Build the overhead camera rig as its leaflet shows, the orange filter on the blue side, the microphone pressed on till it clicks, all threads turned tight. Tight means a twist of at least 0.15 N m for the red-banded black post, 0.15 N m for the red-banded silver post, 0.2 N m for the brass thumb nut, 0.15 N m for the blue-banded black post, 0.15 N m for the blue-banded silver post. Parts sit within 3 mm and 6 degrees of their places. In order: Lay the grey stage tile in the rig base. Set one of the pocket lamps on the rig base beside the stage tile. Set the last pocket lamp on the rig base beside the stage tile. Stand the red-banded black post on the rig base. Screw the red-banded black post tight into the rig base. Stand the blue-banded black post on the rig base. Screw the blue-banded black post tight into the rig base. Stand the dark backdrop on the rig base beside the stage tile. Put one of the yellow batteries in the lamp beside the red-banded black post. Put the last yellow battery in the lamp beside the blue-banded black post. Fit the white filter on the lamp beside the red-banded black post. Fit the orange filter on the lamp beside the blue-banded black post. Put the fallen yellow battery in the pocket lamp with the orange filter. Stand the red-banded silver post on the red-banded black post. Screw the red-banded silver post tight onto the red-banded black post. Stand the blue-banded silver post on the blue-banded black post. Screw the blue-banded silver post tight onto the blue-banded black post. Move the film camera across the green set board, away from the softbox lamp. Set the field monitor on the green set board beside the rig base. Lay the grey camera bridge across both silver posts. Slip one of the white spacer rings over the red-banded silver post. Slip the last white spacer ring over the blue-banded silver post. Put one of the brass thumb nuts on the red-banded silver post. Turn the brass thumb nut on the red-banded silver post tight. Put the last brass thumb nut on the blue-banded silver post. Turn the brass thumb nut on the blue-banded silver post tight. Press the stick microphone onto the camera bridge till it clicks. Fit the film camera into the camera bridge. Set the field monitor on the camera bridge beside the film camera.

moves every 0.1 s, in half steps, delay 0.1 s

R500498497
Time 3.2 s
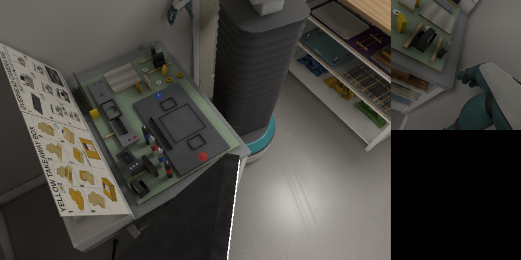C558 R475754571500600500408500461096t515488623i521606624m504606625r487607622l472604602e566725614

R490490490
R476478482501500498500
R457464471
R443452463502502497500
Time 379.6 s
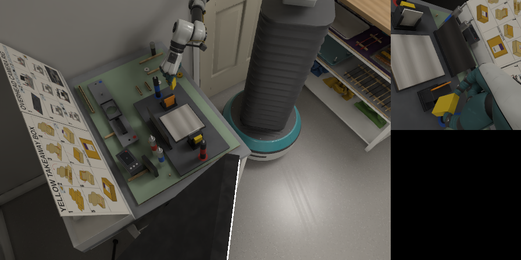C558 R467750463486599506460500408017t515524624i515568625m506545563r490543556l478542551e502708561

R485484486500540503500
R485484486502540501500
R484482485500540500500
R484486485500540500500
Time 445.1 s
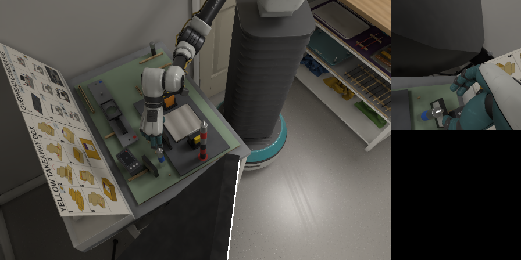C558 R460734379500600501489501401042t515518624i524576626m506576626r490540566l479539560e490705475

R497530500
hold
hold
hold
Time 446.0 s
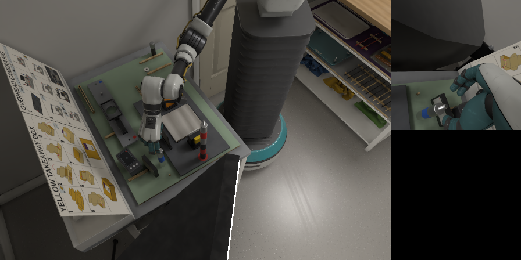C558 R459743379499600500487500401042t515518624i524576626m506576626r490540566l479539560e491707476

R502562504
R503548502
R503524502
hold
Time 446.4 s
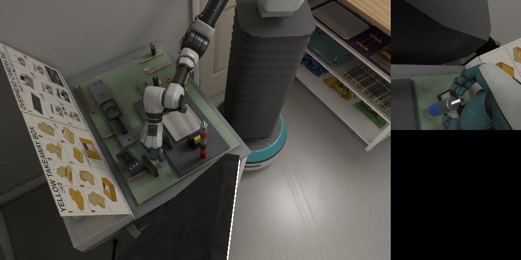C558 R459756379500600501487500401042t515518624i524576626m506576626r490540566l479539560e494710476

hold
Rt500505500i500494500m500495500
hold
Ri500494500m500494500
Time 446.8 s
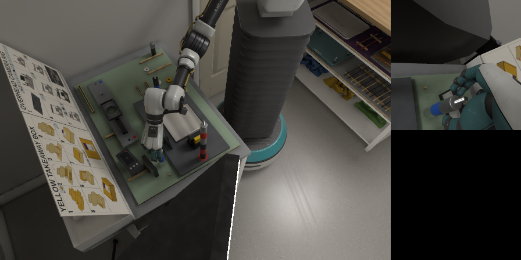C558 R459757379499600500487500401040t515520624i524574626m506575626r490540566l479539560e494710476

Rt500504500i500494500m500494500
Ri500494500m500494500
Rt500503500i500494500m500494500
Rt500504500i500494500m500494500
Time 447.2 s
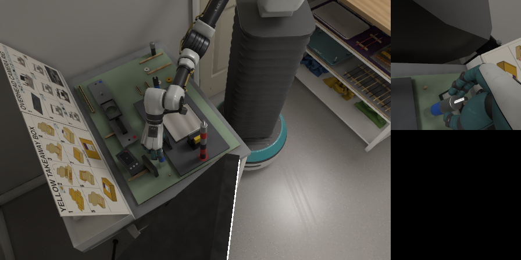C558 R459757379499600500487500401026t515525624i524566626m506566626r490540566l479539560e494710476

Rt500504500i500494500m500494500
Rt500499500i500494499m500497499
Rt501506498i499497498m500497498
Rt502518495i498494497m500493496r500500498l500500498
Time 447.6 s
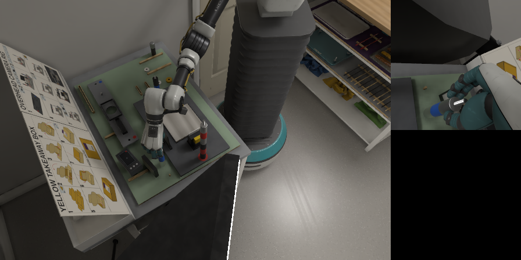C558 R459757379499600500487500401020t515526625i524560626m506561626r490540566l479539560e494710476

Rt503526492i498491497m500491496r500500497l501500497
Rt502519495i499491498m500492497r500500497
Rt501518495i499491497r500500497l501501497
Ri498490496m499491496r500500497
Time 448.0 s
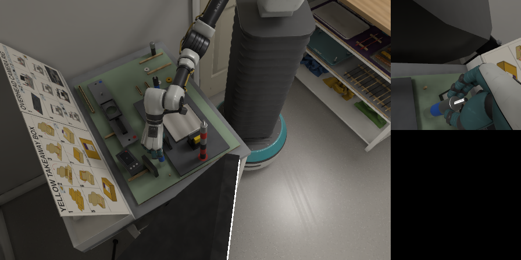C558 R459757379499600500487500401017t515529624i524560626m507561625r490540563l479539557e494710476

Rr500500497l500500498
Rt502519494i498491497r500500497l500500498
hold
R500482503r500501498l500501498
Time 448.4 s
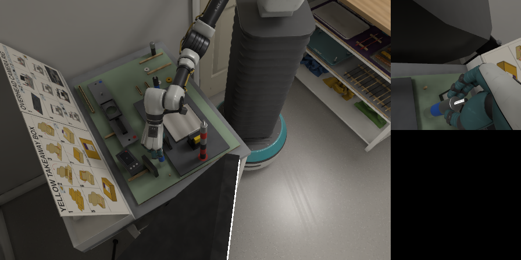C558 R459757379499600500487500401017t515528624i524560625m506561625r490540559l479540554e494710476

R500462503
R506434502
R516414502r499501499l500501498
R533404502498502499500t501521493i498490496m500489495
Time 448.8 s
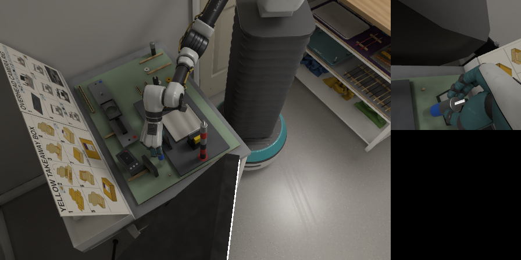C558 R459751379499600500487500401017t516529624i523559625m506561625r490541558l479541552e493709476

R553406502t501523492m500486494r500501499
R568412503501502498500t501524491m500485493r500501499
R574416500503502500500
R576420502t500523491r500501499
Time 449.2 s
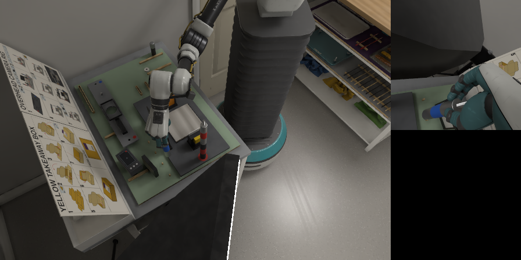C558 R468733379500600500486500401013t516530624i523555624m507562626r490542556l478542551e493709476

R576422502500502500500
R568430503500504500500
R556442502
R536462502i500495498m498484492
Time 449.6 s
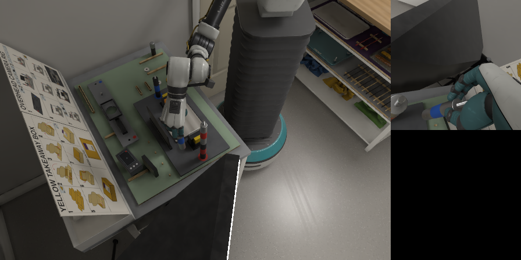C558 R483719379500600500484500401013t516531623i523555624m507563626r490543556l478542550e500710470

R519480501
hold
hold
Rt499521492i499497499m501483492
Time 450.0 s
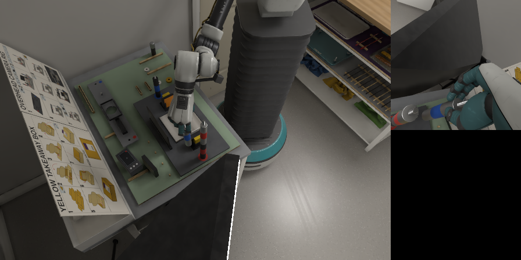C558 R487714379500600500484500401012t517532623i524554623m504563626r490543556l478542550e503709468

B500502494
B500505484
B501508471
Rt498521492 B501511460
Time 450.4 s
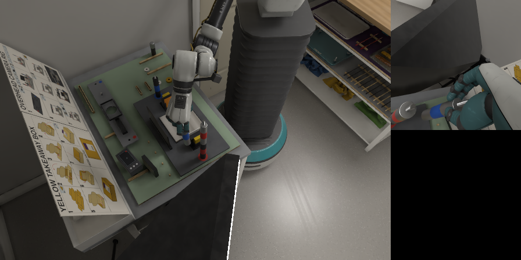C558 R485714380500600501482501402012t517532623i523555623m506563626r490543556l478542550e503709469

B502515449
B502518440
B502519432
Rt498521493m499481491 B502521425
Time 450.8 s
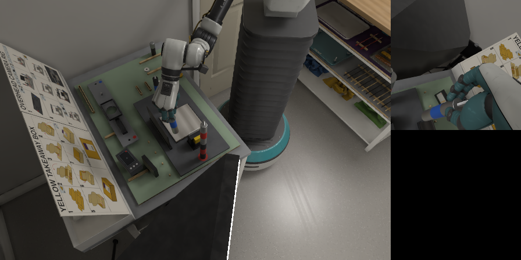C558 R472714394500600501469501405012t516532623i523555623m506563626r490543556l478542550e502709480

B503523420
B504524417
B504523417
B503523417
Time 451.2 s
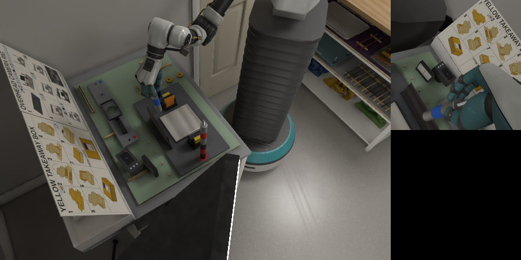C558 R455714421500600500449500414012t516532623i523554623m504563626r490543556l478542550e503709497

Rt497521492i499498500 B503523420
B503522424
B502520431
B502517438
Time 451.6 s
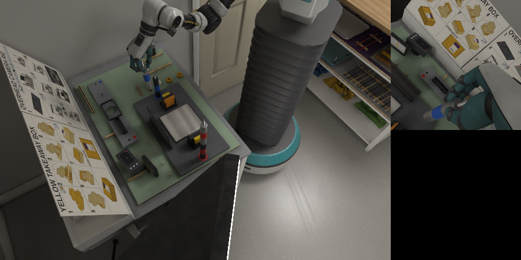C558 R443714451500600500430500428012t515532623i523555624m503563626r490543556l478542550e508709515

B502515447
Rt497520492m502481490 B501512458
B500508470
B500505482
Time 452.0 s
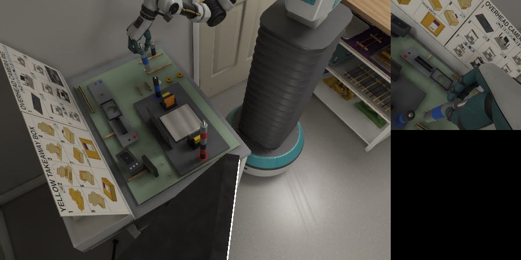C558 R440714473500600500420500440012t515532623i523555624m504563626r490543556l478542550e513709526

hold
Rt500521492i500501500
hold
hold
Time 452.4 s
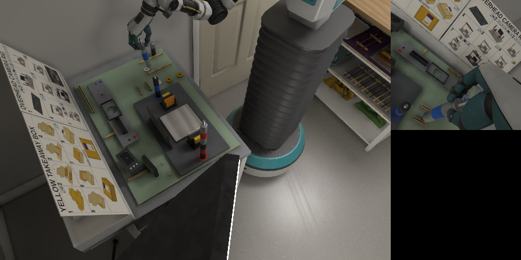C558 R440714478500600500418500442012t512532623i523553624m507564626r490543556l478542550e515709529

hold
R516494489
R525496476t502521492m498479489
R535496463
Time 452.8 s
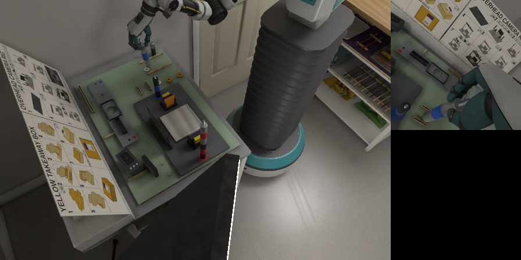C558 R440714477500600500418500442012t512532623i523554624m508564626r490543556l478542550e515709528

R537494460500502500500
R535494463t503522492
R530496470
R519496484t504522492m495479489
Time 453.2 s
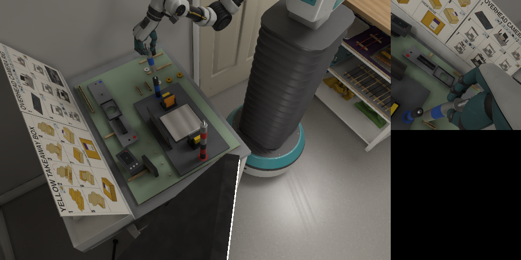C558 R447714470501600500418501443013t512531623i523554624m510564626r490543556l478542550e519711520

R509494494
hold
hold
hold
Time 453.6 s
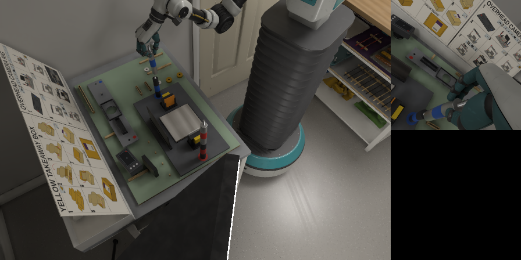C558 R449714468501600500418501443013t515531623i523556624m506563625r490543556l478542550e521712518

R505504496500500503500
R506512495501500506500
R506516492500500507500
R505514494500500507500
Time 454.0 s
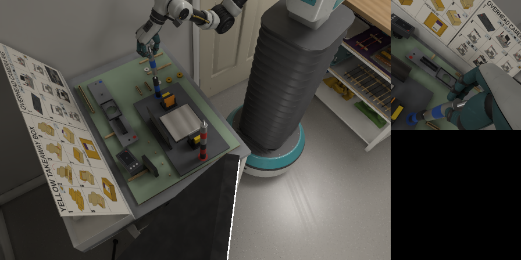C558 R449716467499600501418500443013t516531623i523556624m505563625r490543556l478542550e522713518

R505508496
hold
R503496500
hold
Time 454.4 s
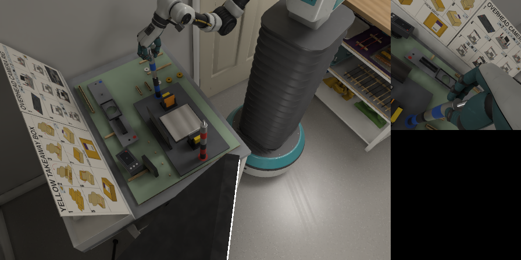C558 R449718466496600500418497443013t516531623i523556624m505563625r490543556l478542550e524715518

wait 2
R503496500
R503500500
R503504500
R504506501t499522492i500499500
R503496500
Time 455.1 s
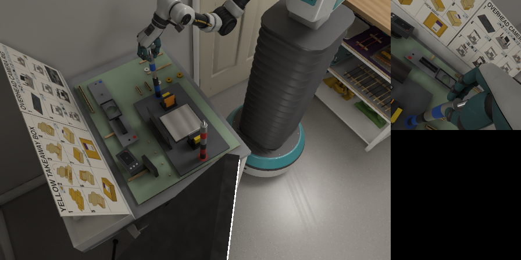C558 R449718466496600500418497443013t516531623i523556624m505563625r490543556l478542550e524715518

hold
R503496500
hold
R504496501
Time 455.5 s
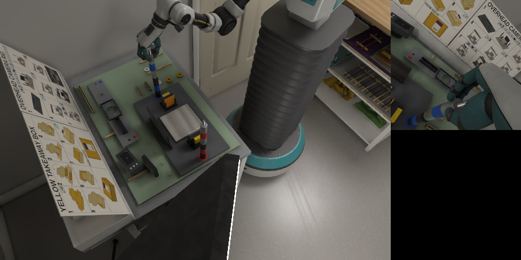C558 R449718466496600500418497443013t516531623i523556624m505563625r490543556l478542550e524715518

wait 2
R504494501t498522492
R503492502
hold
R503494500
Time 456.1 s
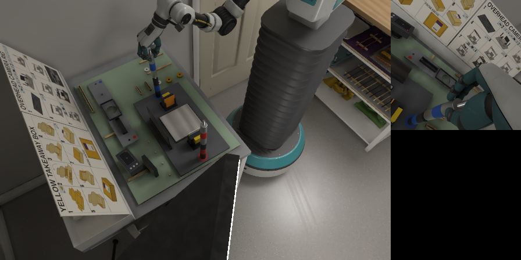C558 R449718466496600500418497443013t515531623i523556624m505563625r490543556l478542550e524715518

hold
hold
hold
hold
hold
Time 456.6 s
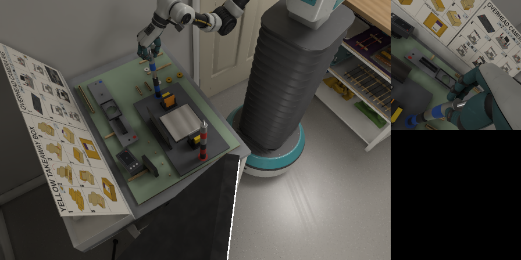C558 R449718466496600500418497443013t515531623i523556624m505563625r490543556l478542550e524715518

R503496500501500498500
Rt497522492
R503498500
R504502501
R504506501
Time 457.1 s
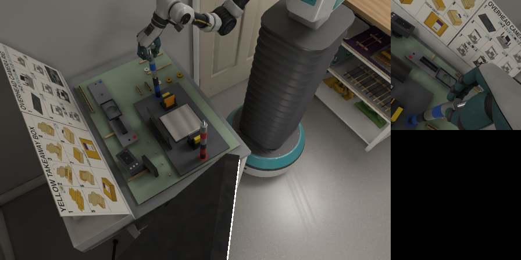C558 R449718466497600501418498443013t515531623i523556624m505563625r490543556l478542550e524714517

R504506501
R503508500
R503508500
R503506500
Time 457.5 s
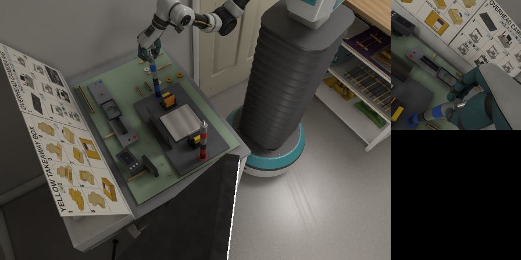C558 R449720466497600501418498443013t514531623i523555624m505563625r490543556l478542550e524715518

R502496501
hold
hold
hold
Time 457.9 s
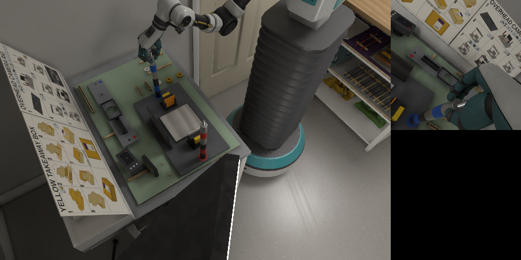C558 R449720466497600501418498443013t515531624i523555624m505562625r490543556l478542550e525715518

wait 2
R497500508500500497500t498516495m500486494
R494502515499500494500t499505499m500496499
R494502515t499500500i500501500m500501500
Rt499500500
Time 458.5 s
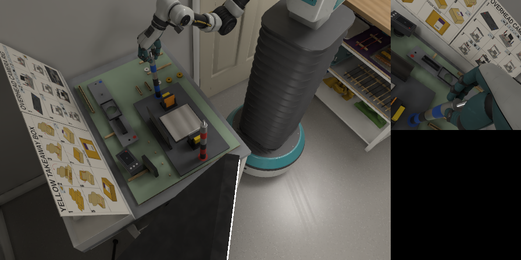C558 R449720466499600500418499443014t516530624i523556625m506563625r490543556l478542550e524715519

Rm500499500
hold
Rt498503499i499497499
Rt497504499i499496499
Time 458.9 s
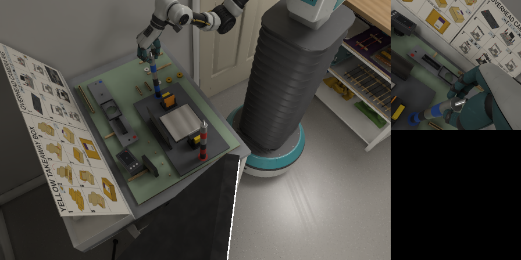C558 R448721467500600500418500443019t517527624i524559625m506563625r490543556l478542550e523715520

Ri499495499
R501498506500508500500m500499499
R501498506500524500500t497505498i498494498
R501500506501552498500t497506498i498494498
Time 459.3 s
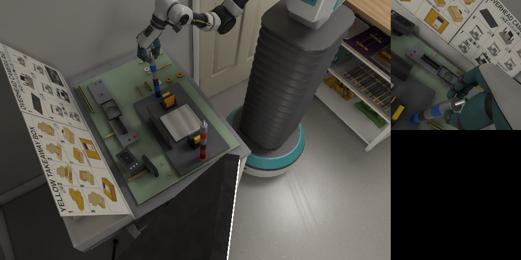C558 R448721467500600499416500446018t516527624i524559625m506563625r490543556l478542550e523715520

R499500504503586500500t497506498i498493497m499499499
R501500506503612500500t499505499i499497499m500499499r500497510l501497509
R502498507503622500500t501509498i499496499m501497499r500498508l501498507
R502498507503616500500t502514497i499495499m501495499r500500503l500500502
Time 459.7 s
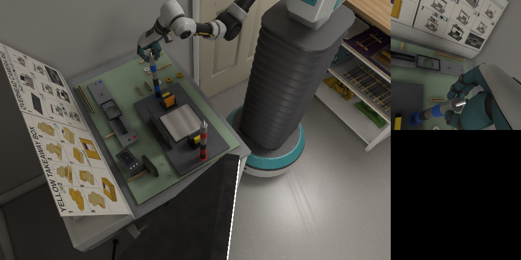C558 R448721467501600499400501502018t515527624i524558625m505563624r490541561l479539555e528714509

R504498505503602500500i499494498r500500497l500500498
R504498505503554502500t500507499i499497499m500498499r500500499l500500499
R505498504502490501500t499500500i500501500m500501500r500499502l500500501
R505498504500434500500t500498500i500503500m500503500r500500502l500500502
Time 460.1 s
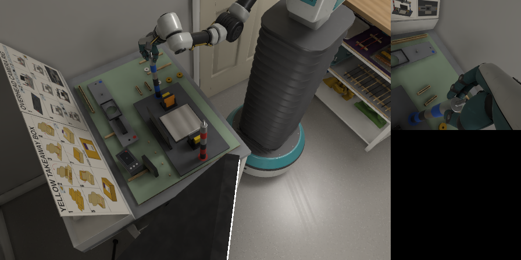C558 R448721468500600500415500552018t515527624i524558625m506562625r490541561l479540555e528706497

R505498504500400500500t499497500i500504500m500504500
R503498502502382501500i500502500
R504496501502378501500
R503496500500376500500t500500499
